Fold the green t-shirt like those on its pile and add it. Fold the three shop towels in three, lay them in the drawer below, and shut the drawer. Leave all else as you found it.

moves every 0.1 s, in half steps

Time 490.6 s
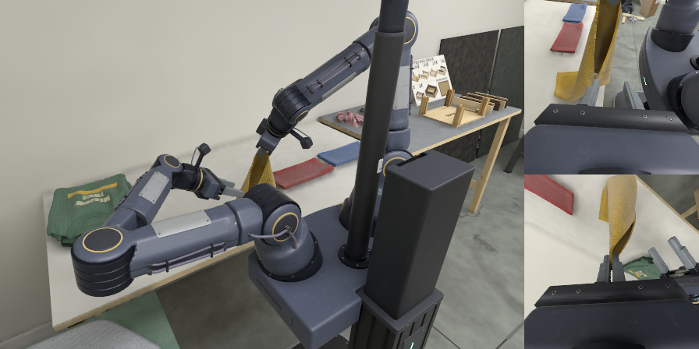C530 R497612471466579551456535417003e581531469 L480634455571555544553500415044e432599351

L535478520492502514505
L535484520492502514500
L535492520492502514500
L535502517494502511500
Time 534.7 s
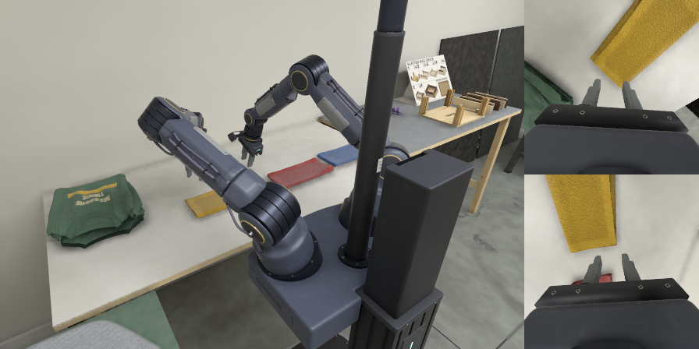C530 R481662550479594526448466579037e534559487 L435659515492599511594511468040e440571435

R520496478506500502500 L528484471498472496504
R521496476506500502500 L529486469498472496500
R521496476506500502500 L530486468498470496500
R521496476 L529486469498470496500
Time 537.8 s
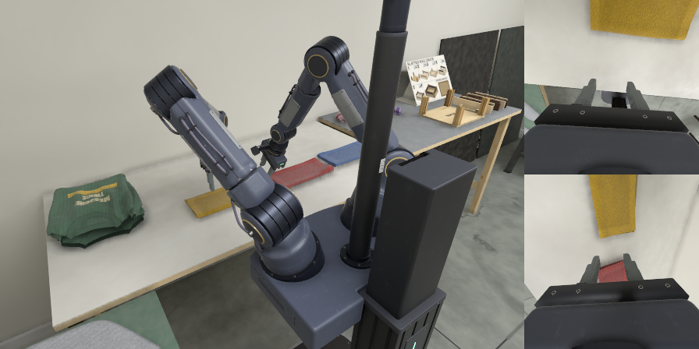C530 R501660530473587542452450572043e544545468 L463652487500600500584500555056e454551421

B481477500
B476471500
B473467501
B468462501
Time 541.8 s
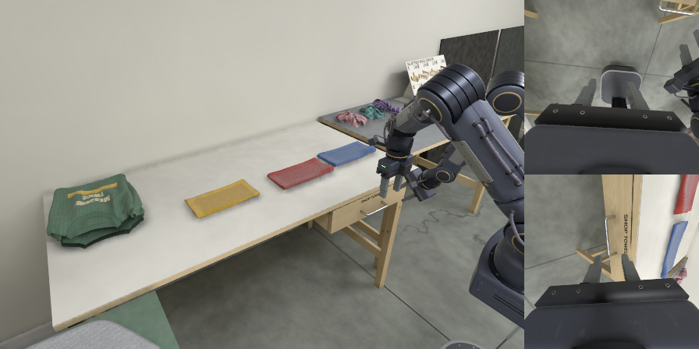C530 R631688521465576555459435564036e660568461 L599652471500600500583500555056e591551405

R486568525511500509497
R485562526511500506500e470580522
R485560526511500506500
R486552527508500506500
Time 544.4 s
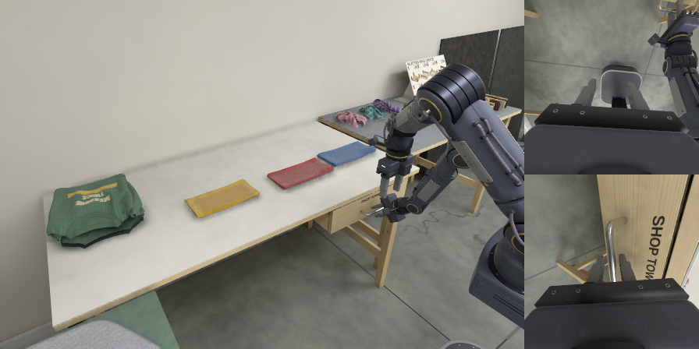C530 R618722542460565565466424555027e650613471 L599652471500600500583500555056e591551405

hold
hold
R501498498500500500491
hold
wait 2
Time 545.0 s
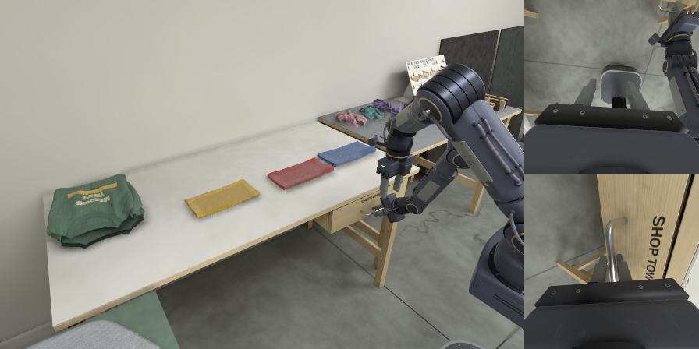C530 R618722542460565565466424555018e650613471 L599652471500600500583500555056e591551405

R501498498502500501491
hold
hold
R502500497497500500494
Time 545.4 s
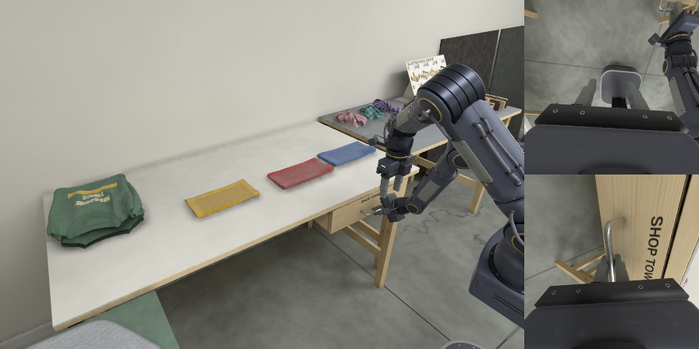C530 R618722542459564565466423554012e650613470 L600652471500600500583500555056e591551405

R502500497497500500494
R502500497500500500494
hold
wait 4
R509500489
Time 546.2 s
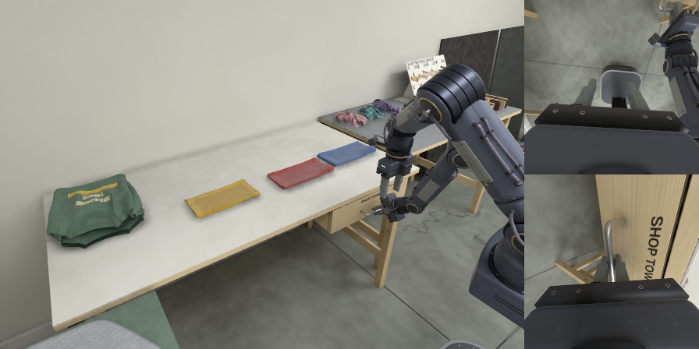C530 R618722542459564565466423554012e650613471 L599652471500600500583500555056e591551405

R513500480
R519500472
R520500468
R521500466
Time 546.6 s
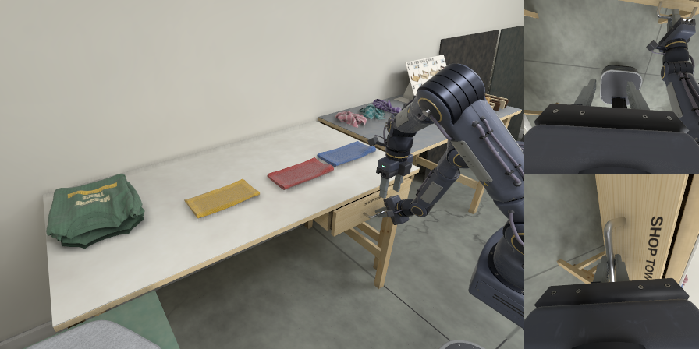C530 R621722537459564565466423554012e649612469 L599652471500600500583500555056e591551405

R523500464
R525500461
R526500460
R529500457
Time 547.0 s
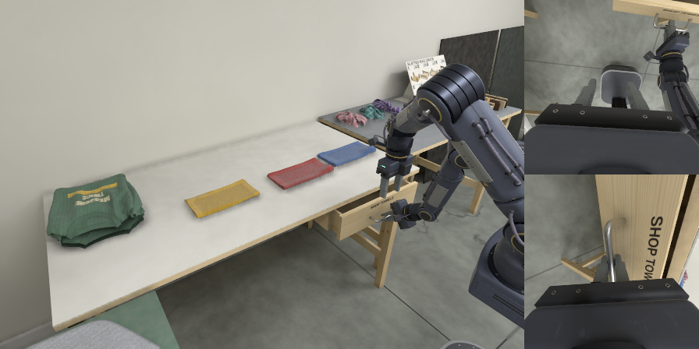C530 R624722531459564565466423554012e647611465 L599652471500600500583500555056e591551405

R530500455
R530500452
R531500453
R531500453e495494486
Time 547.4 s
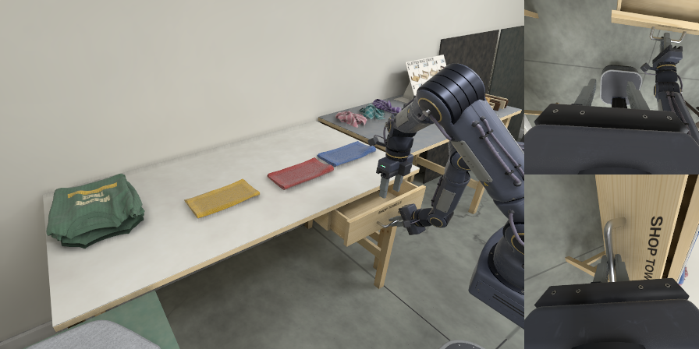C530 R630722521459564565466423554012e646610461 L599652471500600500583500555056e591551405

R533500452e495496486
R533500452e495496486
R533500452e495500484
R533500452
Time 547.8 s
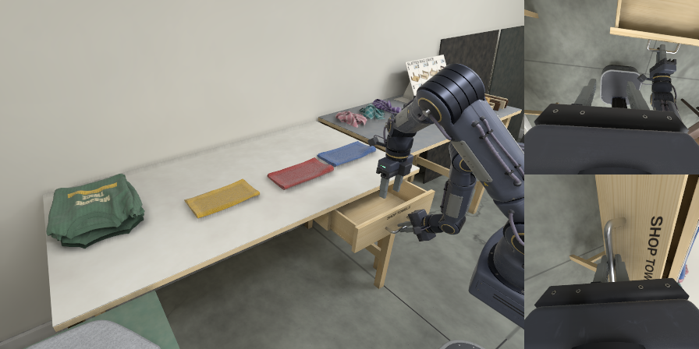C530 R636722512459563565466423554012e645609458 L599652471500600500583500555056e591551405

R531500453
R531500453
R531500453
R530500455
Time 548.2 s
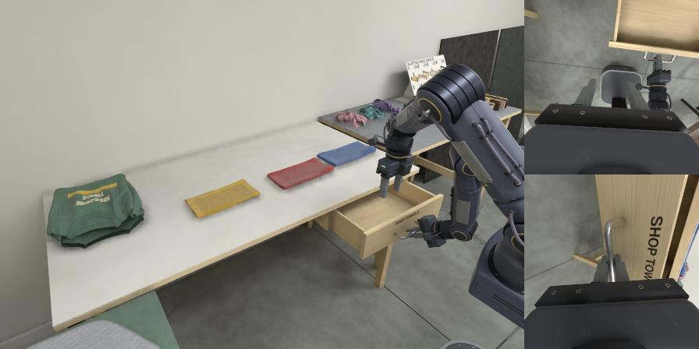C530 R642722503459563565466423554012e644610453 L599652471500600500583500555056e591551405

R529500457
R527500463
R525500464
R524500466
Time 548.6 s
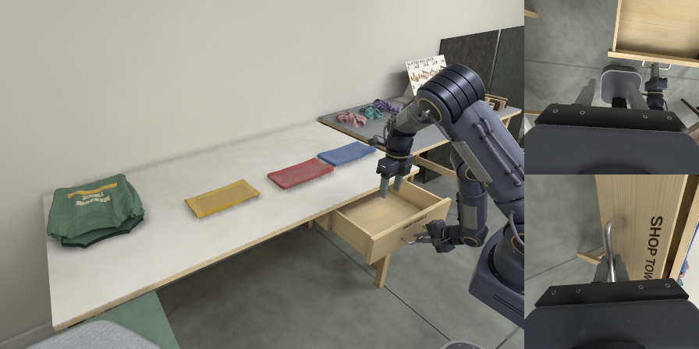C530 R646722496459563565466423554012e643612449 L599652471500600500583500555056e591551405

R524500466
R522500469
R520500475
hold
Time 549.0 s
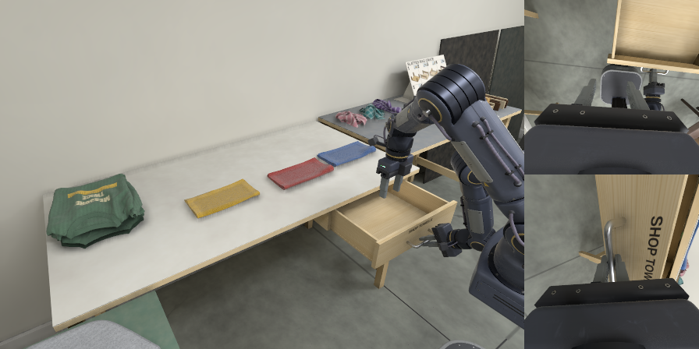C530 R649722491459563565466423554012e643613446 L599652471500600500583500555056e591551405

R509500492
hold
hold
R506500495498500499510
R505500497498500499514
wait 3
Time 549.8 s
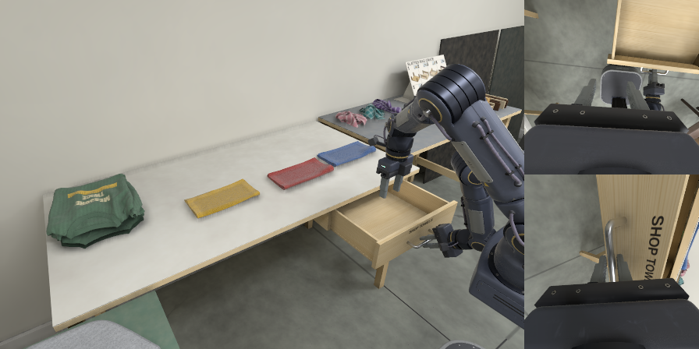C530 R649722491459564565466423554025e643613446 L599652471500600500583500555056e591551405

hold
hold
hold
R504498498492500497500
R505494494488500493503
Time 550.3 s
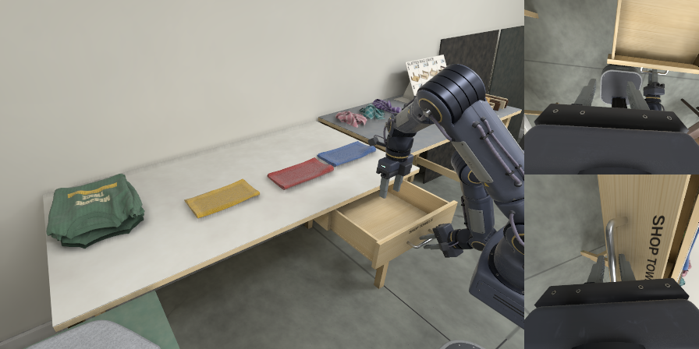C530 R650722491460566564465425556026e643611447 L599652471500600500583500555056e591551405

R509488489485500491500
R511484486483500489500
R511480486479500488500
R508478486475500486503
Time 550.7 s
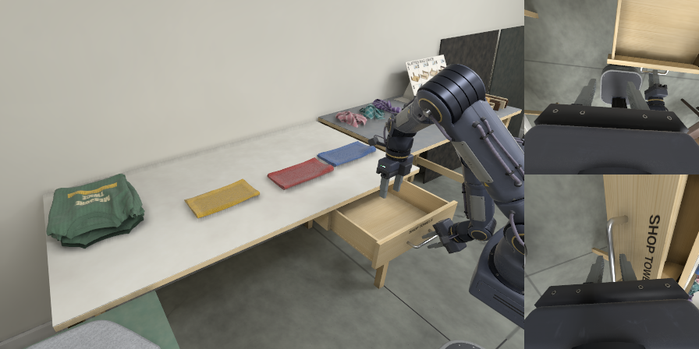C530 R651719488466577554459436565029e644600452 L599652471500600500583500555056e591551405

R508472486475500486500
R511466486475502486500
R509460489477508490500
R505456497481514495504
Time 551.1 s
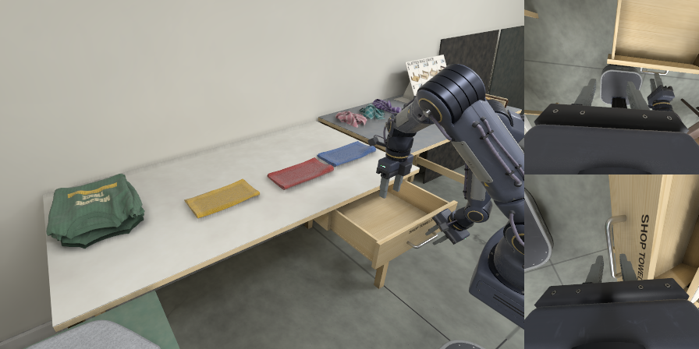C530 R653712486475588540455453576030e651584458 L599652471500600500583500555056e591551405

R503450502484520501500
R504444508488524503500
R503440512488526503500
R502442514488526503504 L503498500501500498500
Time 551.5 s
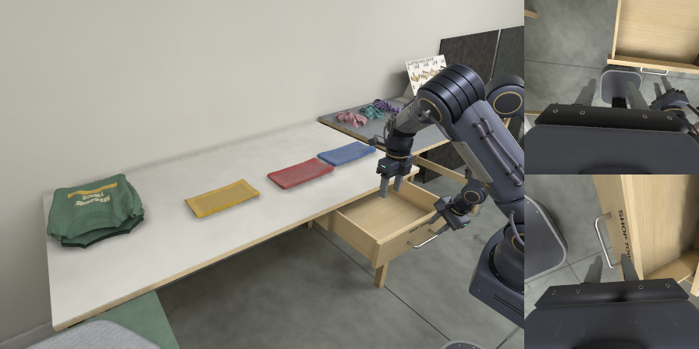C530 R653700487481592534469462587034e660568461 L599652471500600500583500555056e591551405

R502444517488526503500 L503500502502500497500
R502446517488526503500 L501502506502500497500
R501454518490526503500 L499504507502502497500
R498464519490526503504 L498504509502502497500
